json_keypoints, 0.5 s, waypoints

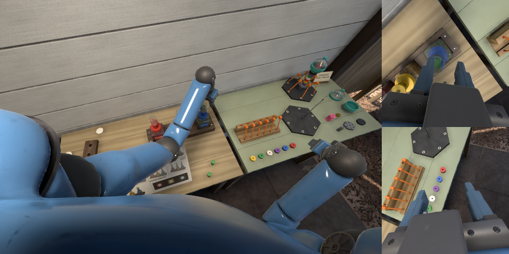R 447 -428 317, 58 -34 -74, -52 -86 -1, 68. L 626 57 255, 26 -8 -96, -32 -95 0, 38. Base. Camera 96 17 887, 49 12 -86, 24 -97 0
{"right": {"points": [377.7, -387.4, 405.8, 469.6, -390.3, 317.1, 424.4, -465.4, 316.0]}, "left": {"points": [595.0, 66.4, 370.2, 616.6, 29.1, 254.5, 635.0, 84.1, 254.7]}, "base": [0.0, 0.0, 0.000]}

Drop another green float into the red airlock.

{"right": {"points": [377.4, -388.0, 405.7, 469.5, -390.5, 317.1, 424.0, -466.2, 315.9]}, "left": {"points": [569.1, -19.8, 357.7, 599.8, -66.3, 247.5, 624.4, -13.9, 247.5]}, "base": [0.1, -0.1, 0.000]}
